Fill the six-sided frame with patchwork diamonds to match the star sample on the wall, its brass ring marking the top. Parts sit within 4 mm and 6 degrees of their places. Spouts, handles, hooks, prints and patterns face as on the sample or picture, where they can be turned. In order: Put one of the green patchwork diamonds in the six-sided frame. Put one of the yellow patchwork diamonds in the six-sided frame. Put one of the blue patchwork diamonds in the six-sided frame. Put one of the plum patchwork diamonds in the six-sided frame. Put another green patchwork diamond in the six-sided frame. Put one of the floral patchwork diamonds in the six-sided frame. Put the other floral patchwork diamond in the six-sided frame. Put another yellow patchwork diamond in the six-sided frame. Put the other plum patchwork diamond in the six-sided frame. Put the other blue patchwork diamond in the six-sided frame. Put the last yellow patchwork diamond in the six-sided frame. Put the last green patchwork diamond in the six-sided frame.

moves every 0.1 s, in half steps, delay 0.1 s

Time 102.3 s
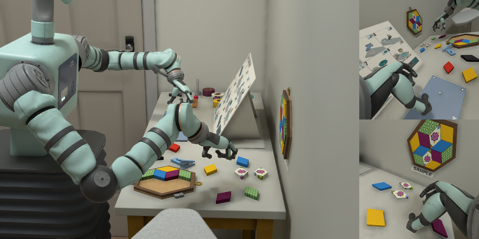C520 R526658599509589544598501479028t513511596i513568596m506536562e448645535 L493655705477591464416500554031t513491591i513431591m505463562e414618752

R527522528501518498500t500508498i501493499m500500498
R527522528500518500500t500498498i500502498m500500501
R529522528500518500500t500502498i500499498m499500500
R529522528500518498500t500497498i499504498m500500501
R527522528500518498500t500497499i500503499
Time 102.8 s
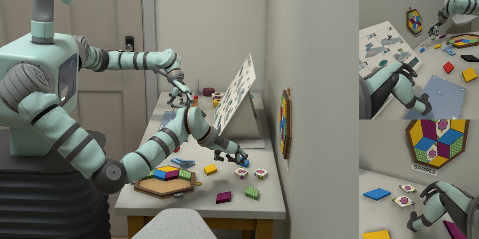C520 R535665608516589543593501462026t513513592i513566592m505536562e452646548 L493655705477591464416500554031t513491591i513431591m505463562e414618752

R525522527500518498500i500503499e523484536
R525518525501516498500e526476524
R521514520502512500500e521480526
R513510513500508500500
R506504507500506500500
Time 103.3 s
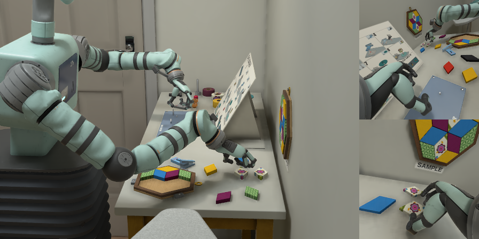C520 R543671615523589540586500450031t513510591i513570591m506536562e457642557 L493655705477591464416500554031t513491591i513431591m505463562e414618752

R500500502
hold
hold
R500508498
R499520496500500498500
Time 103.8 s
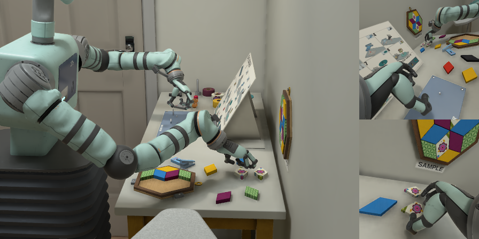C520 R543672615524589540585501448031t513510591i513570591m506536562e458642559 L493655705477591464416500554031t513491591i513431591m505463562e414618752

R497520497
R498516499
R498508499
R498504499
hold
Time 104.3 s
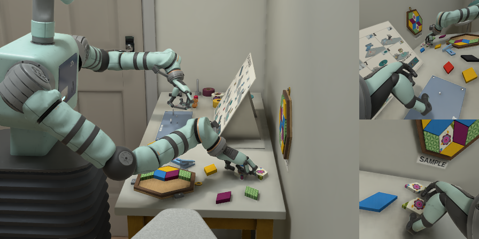C520 R544677615524589539585500448031t513510591i513570591m506536562e457643560 L493655705477591464416500554031t513491591i513431591m505463562e414618752

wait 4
R498494499
hold
hold
hold
R498498499t500504499i500495500
hold
